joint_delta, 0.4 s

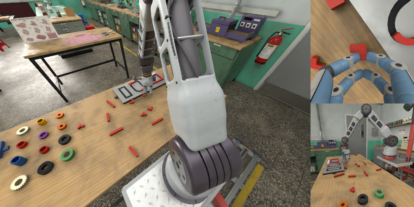R joints 18 38 110 -3 33 20, 771 -164 47, -2 -2 -100, 81 -58 -1, 8, tips 18 -10 146, 18 14 146, -18 7 146, -18 -4 146. Torso joints 423. Base. Head -36 47. Camera 270 143 574, 55 -40 -74, -59 -81 0

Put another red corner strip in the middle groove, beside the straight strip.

R493528397510567670492t500512495i500483493m500485492r500516492 B500500500 E501500
